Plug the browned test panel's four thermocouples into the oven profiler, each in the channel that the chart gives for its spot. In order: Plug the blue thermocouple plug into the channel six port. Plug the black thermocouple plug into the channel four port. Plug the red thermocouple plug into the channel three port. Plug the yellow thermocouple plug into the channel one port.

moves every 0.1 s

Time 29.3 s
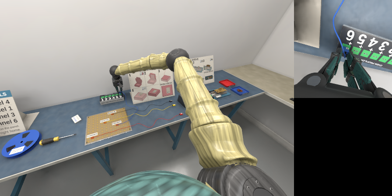C541 R434653451492597524404500470016e539555384 E475541

R499501499
R499499499
R499498499
R500498500
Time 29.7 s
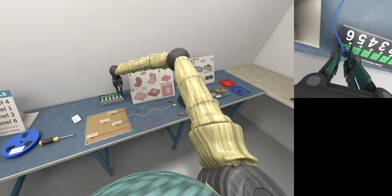C541 R435653450492597525404500470016e539554383 E475541

hold
hold
R500498499500500500510
R500498499500500500506
hold
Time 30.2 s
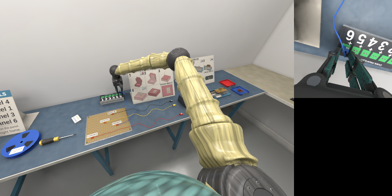C541 R435652450492597525404500470022e539554384 E475541

hold
hold
hold
hold
R499492500
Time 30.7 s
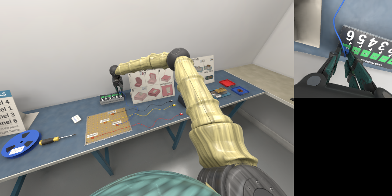C541 R435652450492597525404500470022e540554384 E475541

R500484499
R501474495
R504470488500501500500
R507466478502504500500
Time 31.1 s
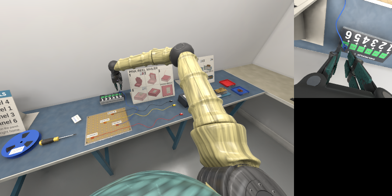C541 R436641447493596525404500472022e542548382 E475541

R511469466503508500503
R513478457504512501500
R516491452505514501503
R523500454505516500500
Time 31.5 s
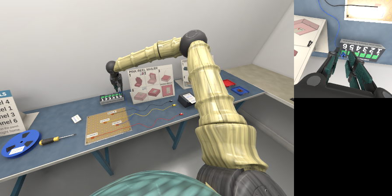C541 R442633428496594534401500489026e551535379 E475541

R530502461506517500500
R540503472506518500500
R549505483505518499503
R553506491505517499500e530494494
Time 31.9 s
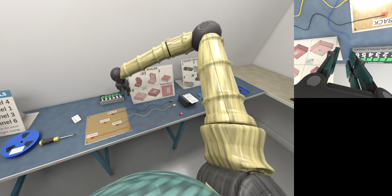C541 R460634418506591542401500515029e560527375 E475541

R554506494505516498500e531497494
R553506495505516498500e528497494
R553505495506517497503e526497494
R555505495506517497500
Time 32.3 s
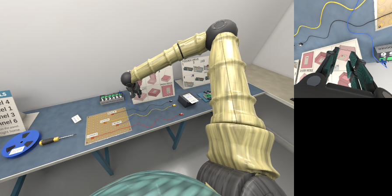C541 R483637415519586547407500538032e573526372 E475541

R556506495505517497500
R556507496505517496500
R554508498505517496500
R553510504505518496500e521508496
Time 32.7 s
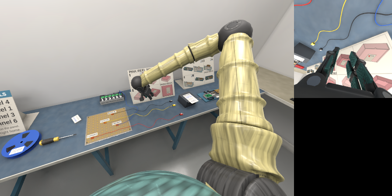C541 R507640414534582547419499559032e585526368 E475541

R552512510505517495503e518511498
R552516515504517495500e514512500
R550517517504517495500e511512501
R549517518504517494500e509513502
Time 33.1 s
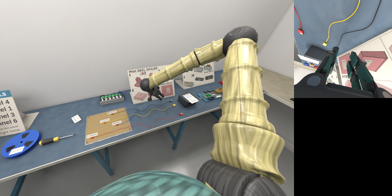C541 R529646420550576541436500577035e592530368 E475541

R547517518504517494500
R544519517503516495500
R538520515502514497500
R529518511501511498500
